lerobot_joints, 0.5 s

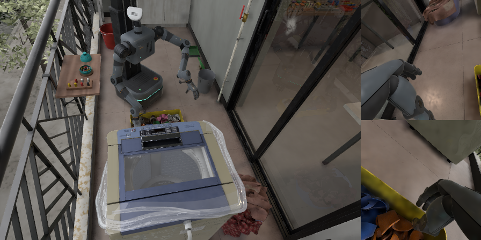R joints -11 16 -3 80 -5 -47 48, 422 -423 99, -10 9 -99, 77 -63 -14, 27, tips 17 26 123, 26 69 124, 6 70 124, -15 69 121. L joints 53 49 -79 98 26 -57 81, 619 116 316, 0 0 -100, -100 0 0, 96, tips 17 13 122, 29 -106 123, 6 -107 125, -18 -107 121. Torso joints 166. Base. Camera 1363 -1221 1770, -33 54 -77, 79 61 9
{"right_j1.pos": -11.2, "right_j2.pos": 16.5, "right_j3.pos": -2.8, "right_j4.pos": 80.4, "right_j5.pos": -5.3, "right_j6.pos": -47.1, "right_j7.pos": 48.0, "right_grip.pos": 28, "right_thumb_x.pos": 17.1, "right_thumb_y.pos": 26.1, "right_thumb_z.pos": 123.2, "right_index_x.pos": 25.5, "right_index_y.pos": 68.6, "right_index_z.pos": 124.2, "right_middle_x.pos": 5.6, "right_middle_y.pos": 69.9, "right_middle_z.pos": 124.0, "right_ring_x.pos": -14.5, "right_ring_y.pos": 68.9, "right_ring_z.pos": 121.1, "left_j1.pos": 52.6, "left_j2.pos": 49.1, "left_j3.pos": -79.1, "left_j4.pos": 97.6, "left_j5.pos": 26.0, "left_j6.pos": -57.0, "left_j7.pos": 81.0, "left_grip.pos": 100, "left_thumb_x.pos": 16.9, "left_thumb_y.pos": 12.6, "left_thumb_z.pos": 122.0, "left_index_x.pos": 29.1, "left_index_y.pos": -106.0, "left_index_z.pos": 123.5, "left_middle_x.pos": 5.6, "left_middle_y.pos": -106.9, "left_middle_z.pos": 124.6, "left_ring_x.pos": -18.0, "left_ring_y.pos": -107.0, "left_ring_z.pos": 121.0, "t1.pos": 165.7, "forward.pos": 0.0, "left.pos": 0.0, "turn_left.pos": 0.0}

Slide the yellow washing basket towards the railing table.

{"right_j1.pos": -11.2, "right_j2.pos": 16.4, "right_j3.pos": -2.8, "right_j4.pos": 80.2, "right_j5.pos": -5.5, "right_j6.pos": -46.8, "right_j7.pos": 48.1, "right_grip.pos": 21, "right_thumb_x.pos": 16.8, "right_thumb_y.pos": 30.4, "right_thumb_z.pos": 123.6, "right_index_x.pos": 25.1, "right_index_y.pos": 64.4, "right_index_z.pos": 124.8, "right_middle_x.pos": 5.6, "right_middle_y.pos": 64.4, "right_middle_z.pos": 124.4, "right_ring_x.pos": -14.5, "right_ring_y.pos": 64.8, "right_ring_z.pos": 121.1, "left_j1.pos": 52.5, "left_j2.pos": 49.1, "left_j3.pos": -79.1, "left_j4.pos": 97.6, "left_j5.pos": 26.0, "left_j6.pos": -57.0, "left_j7.pos": 81.0, "left_grip.pos": 100, "left_thumb_x.pos": 16.9, "left_thumb_y.pos": 12.6, "left_thumb_z.pos": 122.0, "left_index_x.pos": 29.1, "left_index_y.pos": -106.0, "left_index_z.pos": 123.5, "left_middle_x.pos": 5.6, "left_middle_y.pos": -106.9, "left_middle_z.pos": 124.6, "left_ring_x.pos": -18.0, "left_ring_y.pos": -107.0, "left_ring_z.pos": 121.0, "t1.pos": 165.7, "forward.pos": 0.3, "left.pos": 0.0, "turn_left.pos": 0.0}
